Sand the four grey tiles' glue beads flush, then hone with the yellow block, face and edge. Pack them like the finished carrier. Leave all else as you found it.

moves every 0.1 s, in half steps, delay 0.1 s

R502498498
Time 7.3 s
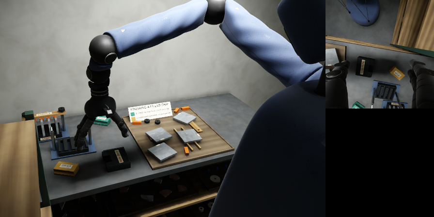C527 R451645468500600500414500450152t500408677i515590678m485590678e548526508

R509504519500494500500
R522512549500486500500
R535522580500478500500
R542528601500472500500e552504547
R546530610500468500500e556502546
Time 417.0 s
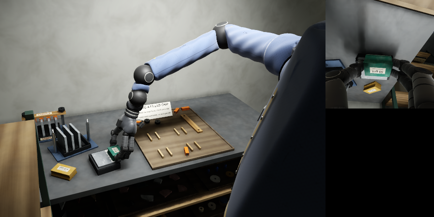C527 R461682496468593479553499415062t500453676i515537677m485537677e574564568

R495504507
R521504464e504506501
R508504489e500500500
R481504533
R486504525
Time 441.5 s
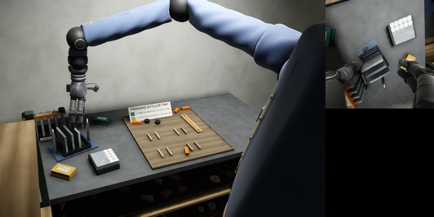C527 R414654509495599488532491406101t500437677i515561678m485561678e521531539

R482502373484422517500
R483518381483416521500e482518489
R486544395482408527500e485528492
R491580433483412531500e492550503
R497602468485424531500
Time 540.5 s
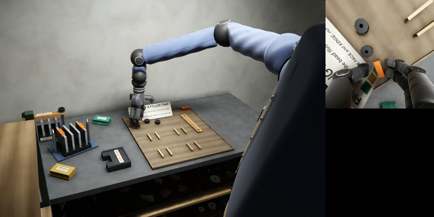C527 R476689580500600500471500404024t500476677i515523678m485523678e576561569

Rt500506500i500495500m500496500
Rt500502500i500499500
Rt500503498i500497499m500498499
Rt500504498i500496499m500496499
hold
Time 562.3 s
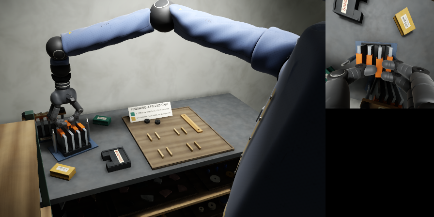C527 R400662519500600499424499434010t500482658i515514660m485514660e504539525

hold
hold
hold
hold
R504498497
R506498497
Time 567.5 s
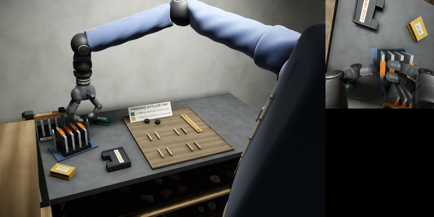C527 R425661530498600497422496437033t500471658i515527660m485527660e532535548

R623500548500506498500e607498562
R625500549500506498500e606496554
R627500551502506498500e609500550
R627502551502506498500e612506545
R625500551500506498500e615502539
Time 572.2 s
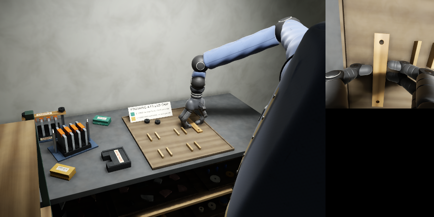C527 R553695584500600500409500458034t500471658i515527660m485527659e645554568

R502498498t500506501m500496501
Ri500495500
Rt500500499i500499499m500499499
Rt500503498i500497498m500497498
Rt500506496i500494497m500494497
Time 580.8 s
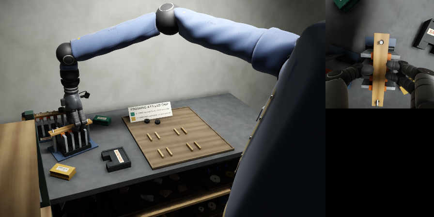C527 R407670525499600500566501425027t500475658i515524660m485524660e510543531

R500498498
hold
R499500496
hold
hold
hold
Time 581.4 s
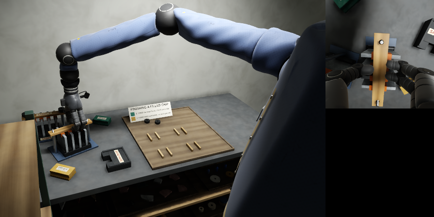C527 R407670525499600500566501425027t500475658i515524660m485524660e510543531

hold
Rt500504498i500497499m500497499
Rt500500501i500499500m500499500
Rt500498500i500501500m500501500
Rt500497500i500503500m500503500
Rt500497500i500503500m500503500
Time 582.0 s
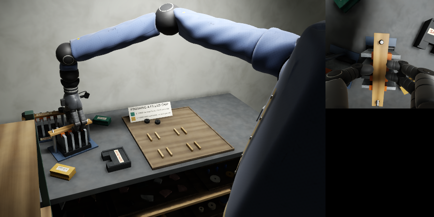C527 R407670525499600500566501425030t500472658i515525660m485525660e510543531

Rt500498500i500503500m500503500
hold
Ri500503501m500503501
Rt500499500
hold
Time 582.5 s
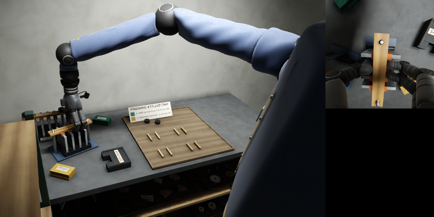C527 R407670525499600500566501425034t500471658i515528659m485528659e510543531

hold
hold
R504484497e495496495
R504458497e499476496
R501440496
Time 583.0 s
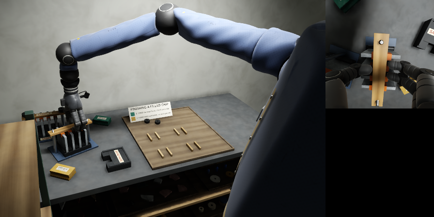C527 R407668525500600500566500425036t500470658i515529660m485529660e510540531

R501440496i500499500m500499500
R501454496
R502472498
R500486498
hold
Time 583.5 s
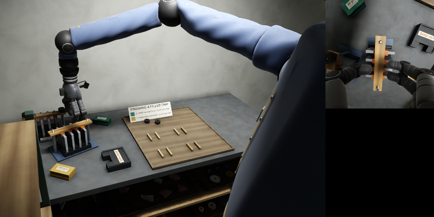C527 R407656525499600500566501425036t500470658i515528660m485528660e512534532

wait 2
Rt500500501i500501501m500501501
Rt500493508i500508507m500508507
Rt500475518i500527517m500526517
Rt500458519i500548518m500548518
Rt500452511i500552510m500552510
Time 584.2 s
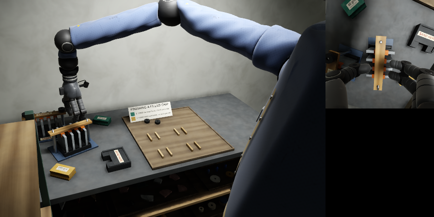C527 R407656525499600500566501425084t500447676i515554677m485554677e512534531

hold
Rt500478497i500517498m500517498
hold
hold
R524500512500514500500t500504500i500496500m500496500
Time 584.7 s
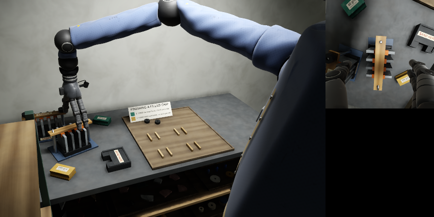C527 R407656525499600500566501425152t500408677i515590678m485590678e512534531

R550504533500530500500t500512500i500488500m500488500
R575510551498546500500t500512500
R591512563498556500500t500510499i500490499m500490499e575524565
R598514570500560500500t500507499i500490499m500490499e585520566
R598512568500560498500t500506500i500489500m500489500e588520561
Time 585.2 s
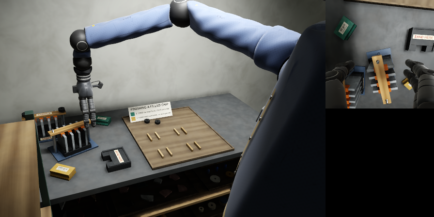C527 R424659538499600500533501406131t500423677i515576678m485576678e531537548

R600512567498560498500t500506500i500488500m500488500e586526555
R600512569498560498500t500506500i500487500m500488500e593526554
R602510571500560498500t500507500i500488500m500488500e593524548
R602510571500560498500t500508500i500488500m500488500e592524542
R600512571500562500500t500508500i500488500m500488500e593524538
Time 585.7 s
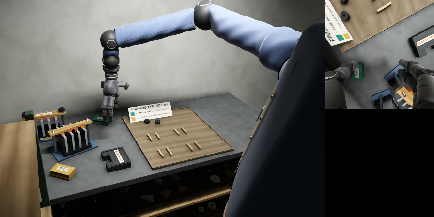C527 R454664560499600500471500404100t500434677i515556678m485556678e558542563

R600512569500562500500t500509500i500488500m500488500e590524532
R600514569500560498500t500509500i500488500m500488500e589524529
R600520567500560498500t500510500i500488500m500488500e585526523
R595524566500562498500t500509500i500488500m500488500e578526518
R587528561500558500500t500511500i500488500m500488500e573528515
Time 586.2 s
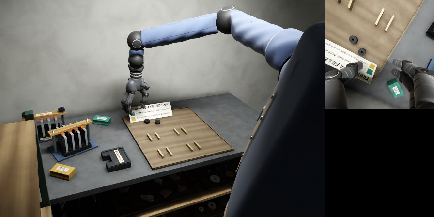C527 R481669580500600500422500437069t500447677i515539678m485539678e584548571

R555536538500536500500t500512500i500495500m500495500e540526508
R525540514t500512500i500495500m500495500
R502528500t500512500i500498500
R500512498t500502500i500497500
R501502496t500511498i500490498m500490498
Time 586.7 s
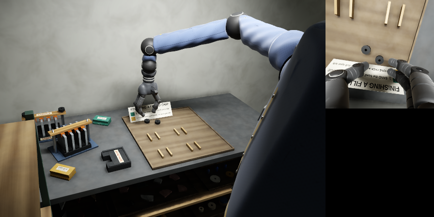C527 R488678586500600500413500450046t500463677i515531678m485531678e589552572

Rt500502500i500499500m500499500
Rt500512497i500493498m500493498
R500496498t500501501i500505501m500504501
Rt500500501m500504501
hold
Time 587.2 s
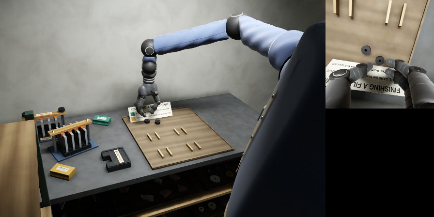C527 R488678586500600500414500450036t500470676i515528678m485528678e589553572

hold
hold
R501514496
R501532496
R502536498
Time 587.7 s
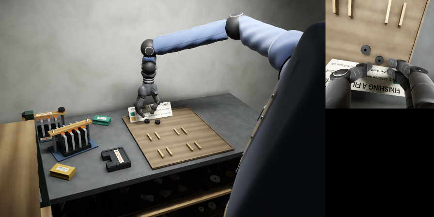C527 R488681585500600500414500450039t500468677i515530678m485530678e588555571

R502532498
R502526498
R502522498
R501512496
hold
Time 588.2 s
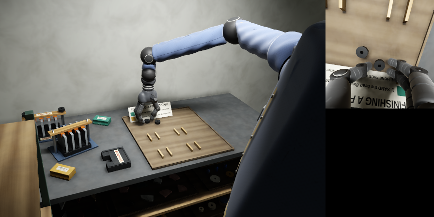C527 R488689585500600500414500450039t500468677i515530678m485530678e587558571

hold
hold
R502496498t500505500i500495500m500495500
hold
Rt500505500i500495500m500495500
Rt500505500i500495500m500495500
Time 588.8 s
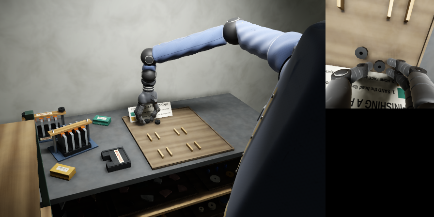C527 R488689585500600500414500450031t500472677i515527678m485526678e587558571

Rt500505500i500495500m500495500
Rt500505500i500495500m500495500
Rt500501500i500495500m500499500
Rt500501500i500499500m500498500
Rt500507498i500497499m500495498
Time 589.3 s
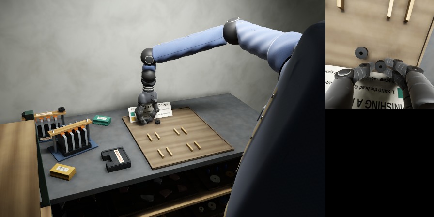C527 R488689585500600500414500450024t500476677i515521678m485523679e587558571

Rt500512496i500494498m500491497
Ri500493497
Ri500492497m500491497
Rt500510496m500490497
hold
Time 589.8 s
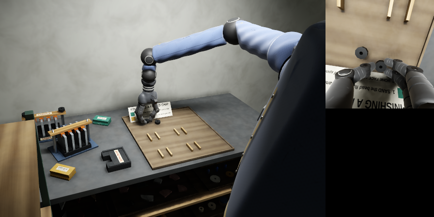C527 R488689585500600500414500450021t500478677i515521678m485522678e587558571

hold
R502474498
R499454496500498500500
R493446491500492500500
R483450482500478500500e484474499
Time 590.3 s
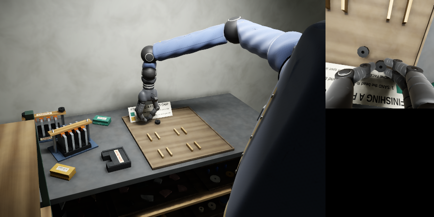C527 R488682585500600500415500447020t500478676i515521678m485522678e588555571

R462458465500448500500e463470496
R443464448502418500500e442472489
R432466440502404498500t500512496i500492498m500489497e431474486
R430466438502400498500t500513495i500491497m500488496e424472481
R429466436500400500500t500514495i500490497e426468479
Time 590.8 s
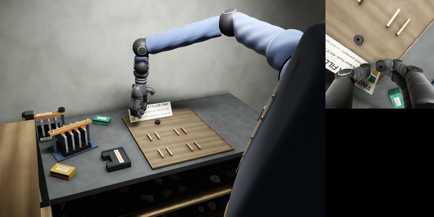C527 R475674574500600500463500407020t500478676i515521678m485522678e574546568

R429466436500398500500e423470476
R429466436500396500500e421470472
R429466436500398500500e420468468
R427466436500398502500e419464464
R429466436500398502500
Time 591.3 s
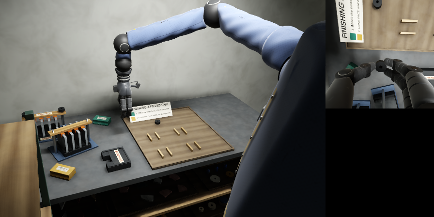C527 R455665557500600500556500417020t500478676i515520678m485522678e554536560

R431466436502398502500
R429466436502398502500
R429466436500398500500e419460446
R430466438500398500500
R430466438500400502500
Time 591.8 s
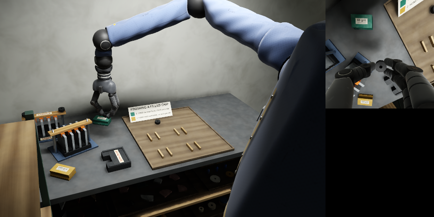C527 R436657541500600500600500499020t500478676i515520678m485522678e534524547

R436472441502406502500
R457494460502434502500e450502463
R480514479500468500500e474534490
R493520493498488500500e488538502
R498510498500494502500
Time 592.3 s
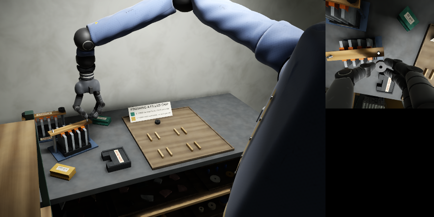C527 R423656530500600500583500556020t500478676i515520678m485522678e524524540

hold
R501496494
hold
hold
hold
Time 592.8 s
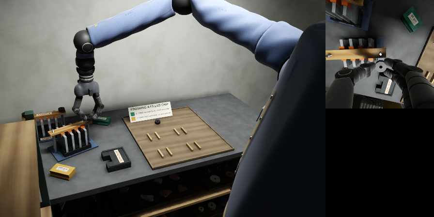C527 R423657530499600500582500558020t500478676i515520678m485522678e524524540

hold
hold
R490498512
R478498526e478530491
R478504526e481540495
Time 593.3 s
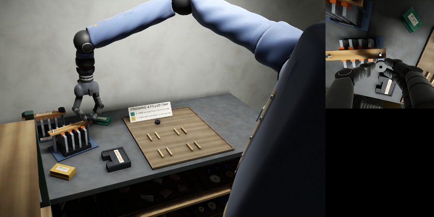C527 R421657533500600500582500557020t500478676i515520678m485522678e522526539

R484508517500496500500e485536496
R493506507500478500500
R500504500500460500500
R501502496502452502500e491502493
R501500496502452502500e496516501
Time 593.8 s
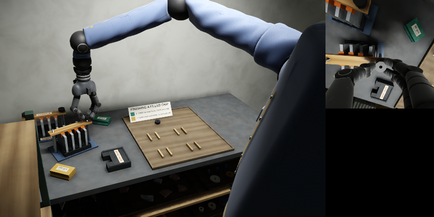C527 R418659536500600499569500573020t500478676i515520678m485522678e520528538

R503500495500450500500
R503502495500450500500
R501502496502450500500
R501500496502452500500
R502500498500452500500
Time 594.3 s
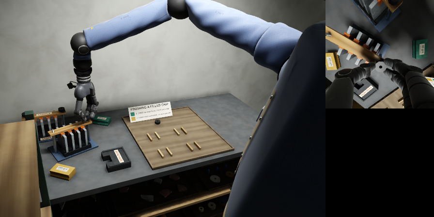C527 R419660535500600500524500597020t500478677i515521678m485521678e519526537

R502504498500450500500
R502504498500448500500i500488496
R500506498500452502500
R499504496500470500500i500486495m500494498
hold
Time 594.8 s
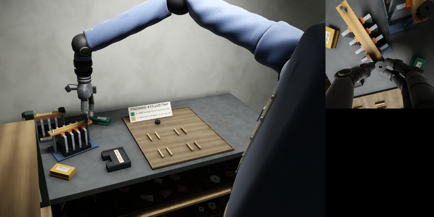C527 R419661536500600500485500599018t500478676i515522678m485517676e518523535

hold
R497500496500544502500t500515495
R495500497500588502500t500516494i500485495
R496500499498604500500m500493498
R496500499498608500500
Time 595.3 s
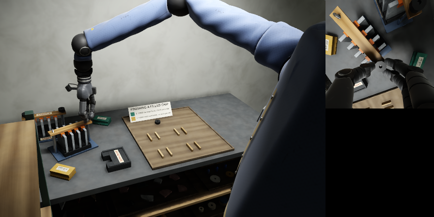C527 R419661535500600500533500594018t500479676i515521678m485518677e520528538

R496500501500608500500
R496500503500608500500
R498500502500606500500
R499500504500604500500
R501500504500604500500
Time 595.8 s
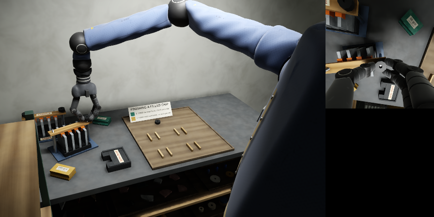C527 R418661535500600500594500534018t500479676i515521678m485518677e522539541

R501500504500604500500e503532506
R503500504500604500500
R505500503500604500500
R505500505500604500500
R507500503500604500500
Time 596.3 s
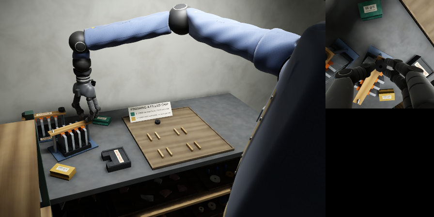C527 R418661536500600500582500443018t500479676i515521678m485518677e523547544

R507500503500604500500
R509500503500602500500
R508500501500600500500
R508502501500600498500
R510500498500600498500m500494498e494520499
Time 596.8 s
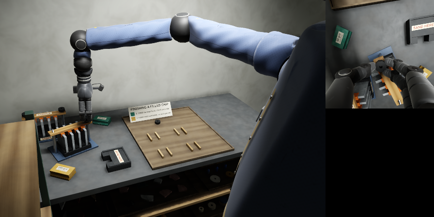C527 R418661537499600500494500400018t500479676i515522678m485518677e525555545

R510500498500600498500e498520498
R510500496500598498500e495526497
R510500496500598498500e497528496
R507502495500600500500e500520498
R507500495500600500500i500483494e498514498
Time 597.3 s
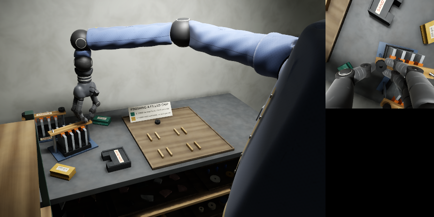C527 R419661537499600500423499436018t500480676i515522678m485519677e527559546

R505500493500598498500e489508492
R505500493500598498500e493508493
R503502493498598498500e491506493
R503500493498598500500e493508497
R501500494500600500500e493506495
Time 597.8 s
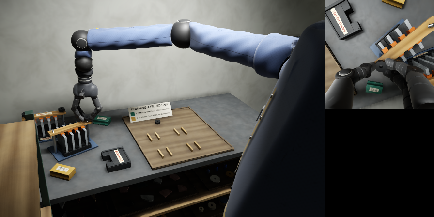C527 R419661536499600500405499530018t500479676i515522678m485519677e527559546

R501500494500598498500e489506492
R499500494498594498500e487506492
R499500496500566500500
hold
R502500498500506500500
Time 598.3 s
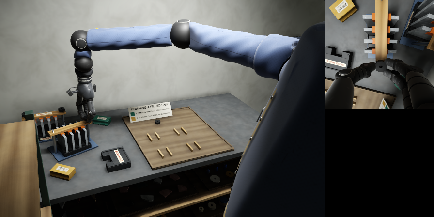C527 R419661535500600500443499582018t500479676i515522678m485518677e526560546

Ri500483493m500494499
Rt500513495i500485494m500495499
Rt500505498i500494498m500498500e491496495
R499498496t500499500i500501500m500501500
Rt500498500i500502500m500502500e493496495
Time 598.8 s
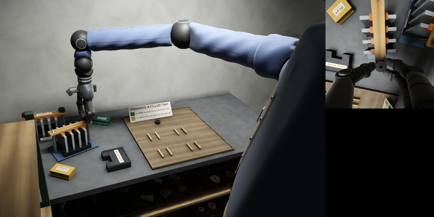C527 R419661535500600500443500582019t500478676i515522678m485518677e526558545

Rt500498500i500503500m500503500
Rt500497500i500504500m500504500
Rt500494500i500506500m500507500
R502496498i500503500m500508501
Rm500505501
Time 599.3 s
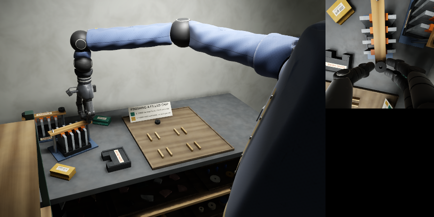C527 R419661535500600500443500582033t500472677i515528678m485526677e526558545

Rm500502501
hold
R502496498
R502494498500496500500
R502492498500466500500
R504492497500428500500
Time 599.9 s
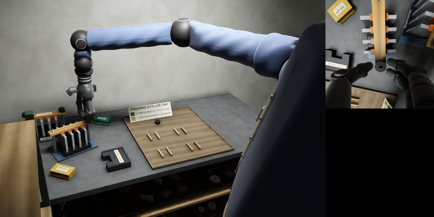C527 R419661536500600500435500576035t500470677i515528678m485528678e526557546

R504494497500408500500e493480495
R502496498502404500500
R502496498502404500500
R500496500500404500500e491478493
R502496502500402500500
